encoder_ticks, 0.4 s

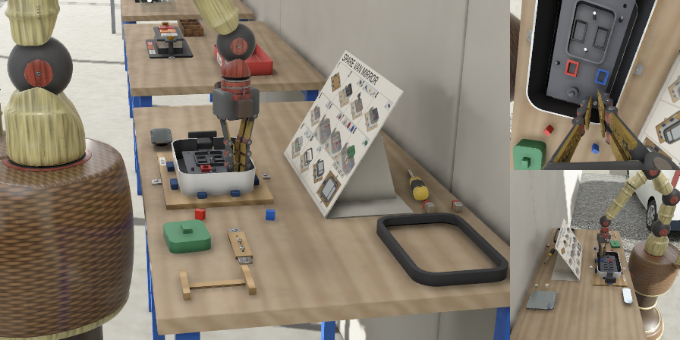R joints 21 -2 39 114 0 29 72, 406 -145 59, 0 0 -100, 100 -6 0, 13. Torso joints 229. Base. Camera -467 -1617 658, 50 80 -33, 85 -53 1
2290,2026,2489,3342,2050,2381,2868,13,229,0,0,2048

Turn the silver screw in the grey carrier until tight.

2296,2020,2490,3348,2049,2380,2249,13,229,0,0,2048
